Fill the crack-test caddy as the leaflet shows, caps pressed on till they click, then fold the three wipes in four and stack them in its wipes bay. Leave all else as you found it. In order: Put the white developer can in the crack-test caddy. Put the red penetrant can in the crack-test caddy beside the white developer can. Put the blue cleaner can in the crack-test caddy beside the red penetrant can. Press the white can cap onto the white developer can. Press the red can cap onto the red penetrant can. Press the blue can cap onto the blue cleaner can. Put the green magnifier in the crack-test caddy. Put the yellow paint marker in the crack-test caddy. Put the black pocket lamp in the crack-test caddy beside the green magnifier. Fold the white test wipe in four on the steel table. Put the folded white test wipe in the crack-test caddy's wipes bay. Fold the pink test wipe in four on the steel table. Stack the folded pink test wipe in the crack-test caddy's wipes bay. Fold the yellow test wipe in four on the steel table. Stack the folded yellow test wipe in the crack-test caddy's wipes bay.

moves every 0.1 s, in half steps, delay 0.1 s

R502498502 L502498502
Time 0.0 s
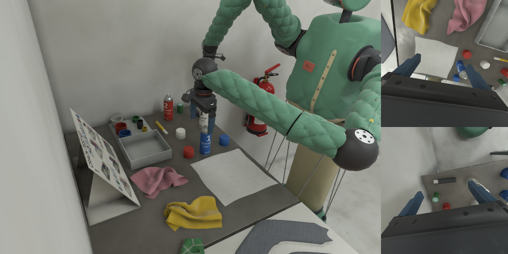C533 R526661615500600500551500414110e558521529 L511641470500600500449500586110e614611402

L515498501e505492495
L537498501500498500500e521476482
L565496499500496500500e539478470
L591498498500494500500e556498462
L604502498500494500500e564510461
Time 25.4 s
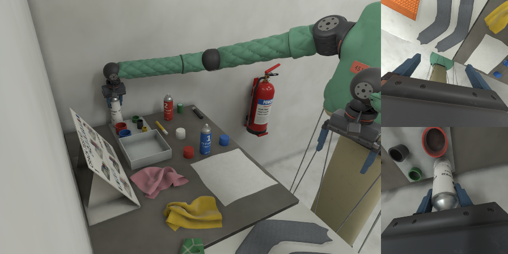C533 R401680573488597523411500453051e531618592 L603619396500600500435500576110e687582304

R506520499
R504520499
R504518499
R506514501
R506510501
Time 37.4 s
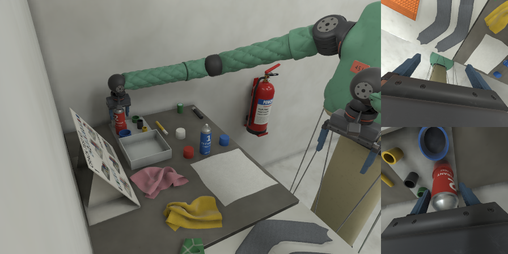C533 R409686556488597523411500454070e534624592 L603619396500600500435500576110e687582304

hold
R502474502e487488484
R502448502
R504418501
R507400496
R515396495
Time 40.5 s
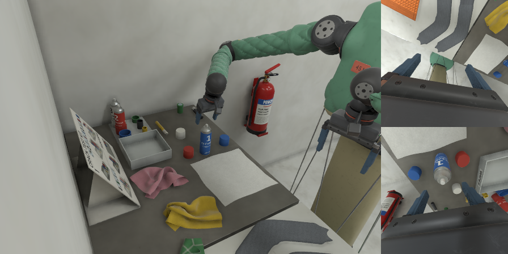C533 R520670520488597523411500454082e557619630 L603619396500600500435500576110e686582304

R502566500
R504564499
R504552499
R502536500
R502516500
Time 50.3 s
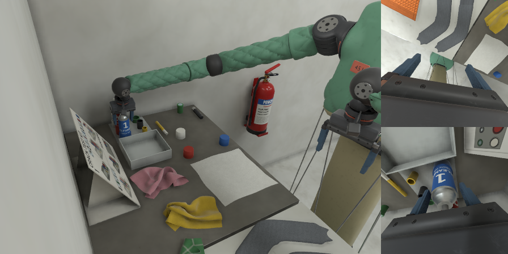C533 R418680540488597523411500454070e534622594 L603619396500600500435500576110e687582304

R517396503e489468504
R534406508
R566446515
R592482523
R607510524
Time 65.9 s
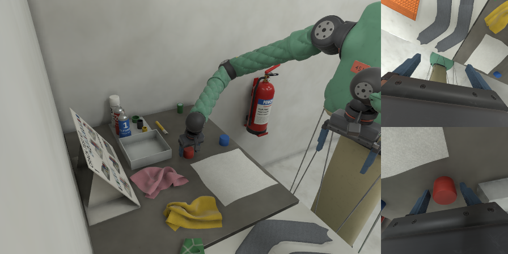C533 R500709512489597523411501454073e556639615 L603619396500600500435500576110e686582304

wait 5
R500496500500500500460
R502496500500500500460
R502496500500500502460
R502496500500500502460
R502498502500500500490
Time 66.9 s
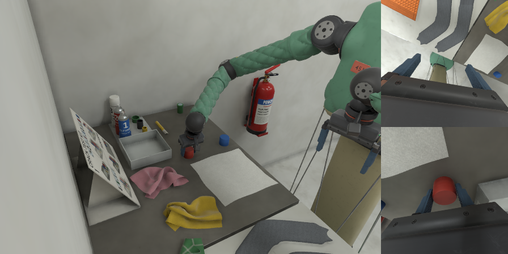C533 R500709512488597523411500454048e556639615 L603619396500600500435500576110e686582304

R502498502500500500490
R502496500500500500490
R502496500500500500490
R502498500500500500490
hold
hold
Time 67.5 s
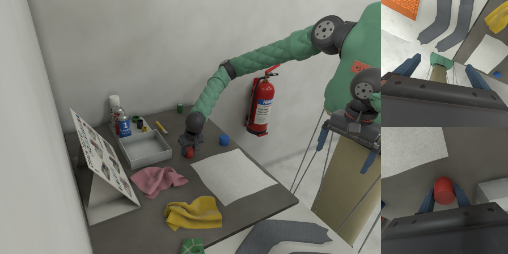C533 R500709512488597523411500454045e556639615 L603619396500600500435500576110e686582304

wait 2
R504476499
R502452500
R498422502
R493408507e480468504
R474408522
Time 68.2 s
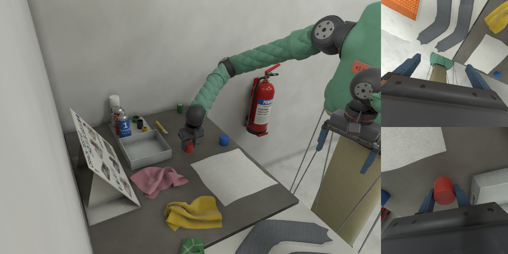C533 R499695513488597523411500454045e554634617 L603619396500600500435500576110e686582304

R452420536
R438438547
R431448552
R427454555
R427456555
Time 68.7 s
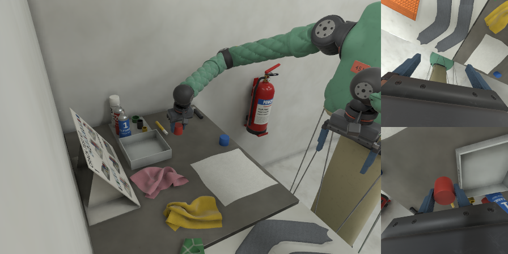C533 R483679525489597523411500454045e552623622 L603619396500600500435500576110e686582304

R427456555
R427454555e485474499
R427456555e485476497
R427454555
R427456555
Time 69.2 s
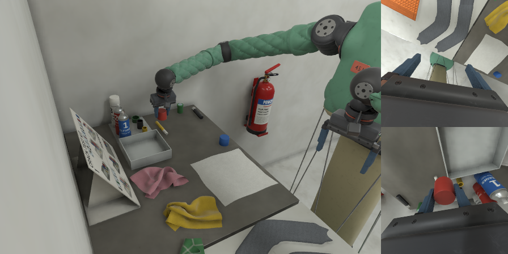C533 R463668540489597523411500454045e550615625 L603619396500600500435500576110e686582304

R427456553
R422458550
R418460547
R414468537
R410476528
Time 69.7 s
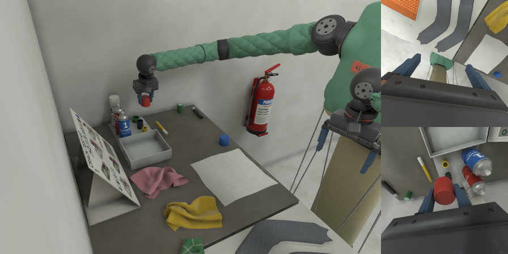C533 R441659553489597523411501454045e545612620 L603619396500600500435500576110e687582304

R403484517e451508426
R402490509e447504417
R401494505
R409502502
R437516500
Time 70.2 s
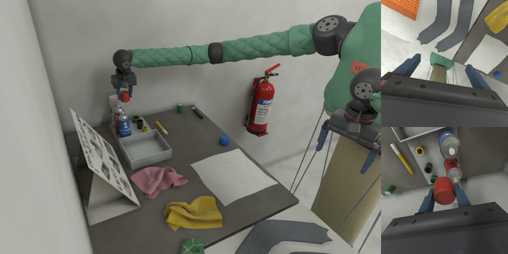C533 R415658556489597523411501454045e534613602 L603619396500600500435500576110e687582304

R467530498
R490540500
R500540500
R504532499
R504522497
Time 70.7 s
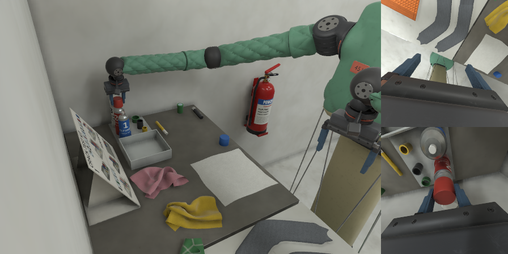C533 R410668556488597523411500454047e532616597 L603619396500600500435500576110e687582304

R504510497500500500490
R504502497500500500490
R504496499500500500490
hold
hold
hold
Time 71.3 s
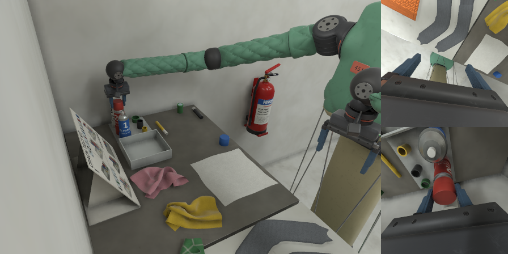C533 R410670556488597523411500454050e532617596 L603619396500600500435500576110e687582304

hold
hold
hold
R506494499
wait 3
R504500499
R504506499
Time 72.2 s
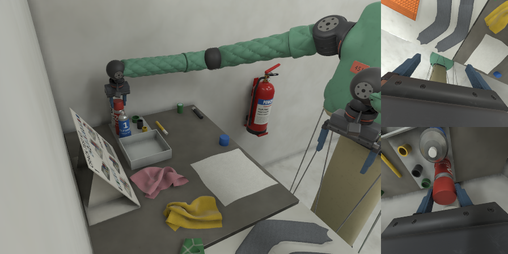C533 R410670556488597523411500454050e532617597 L603619396500600500435500576110e687582304

R502508500
R502508500
R504508499
R504508499
R504508499
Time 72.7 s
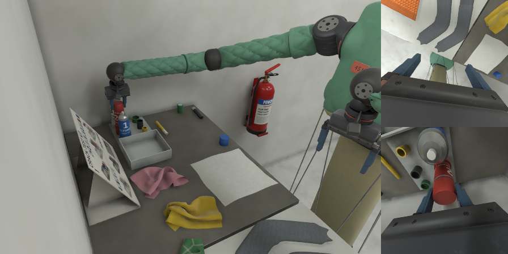C533 R410672556488597523411500454050e533618596 L603619396500600500435500576110e687582304

R504514499
R504518499
R504522499
hold
hold
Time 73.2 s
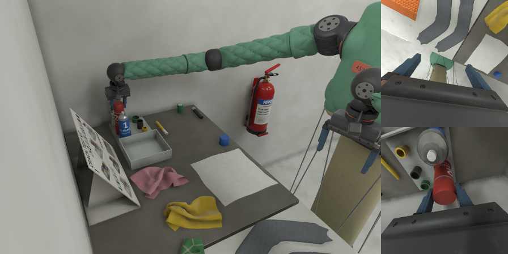C533 R410673556488596523411500454050e532618595 L603619396500600500435500576110e686582304

R502516502
R502512502
R504506501
R504500501
R504494501
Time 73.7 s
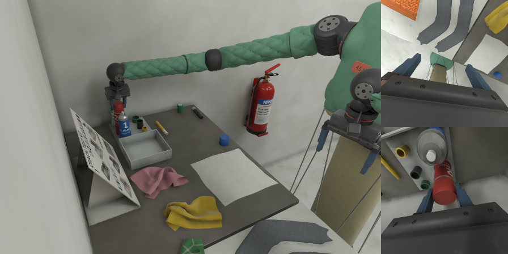C533 R410673556488597523411500454050e532618595 L603619396500600500435500576110e686583304

R504490501
R504488501
hold
hold
hold
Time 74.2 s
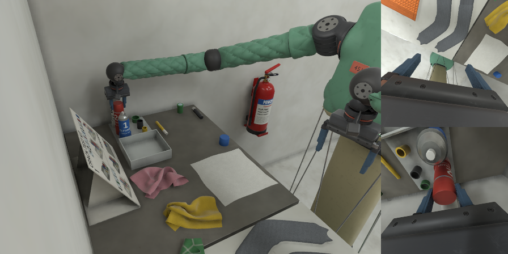C533 R410672556489597523411500454050e533618596 L603619396500600500435500576110e687582304

hold
hold
hold
R504500499e490496480
R504504499
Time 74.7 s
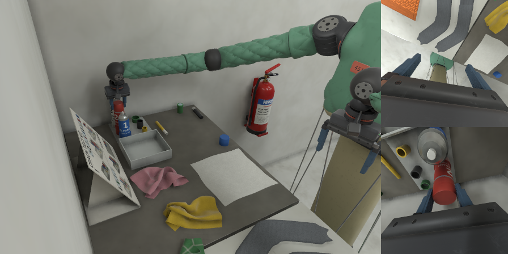C533 R410672556489597523411501454050e533618596 L603619396500600500435500576110e687582304

R504502499
hold
hold
hold
hold
hold
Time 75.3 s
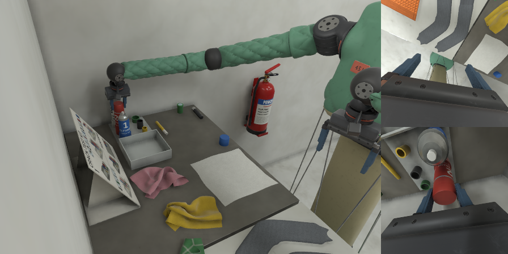C533 R410673556488597523411500454050e532617596 L603619396500600500435500576110e686582304

R504498501500500500504
R504496501
R504496499500500500519
R504494499
hold
hold
